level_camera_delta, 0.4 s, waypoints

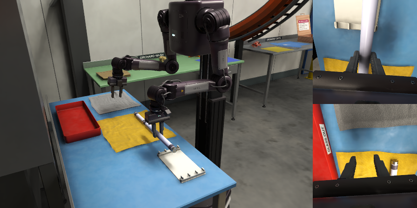R -271 538 1444, -15 99 -1, 87 14 47, 40. L -11 588 1028, 0 100 0, -89 0 -45, 26. Base. Camera 677, -1 39 92, 100 3 0

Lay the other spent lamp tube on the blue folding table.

R500500500 L439501637500500500497 B500500500
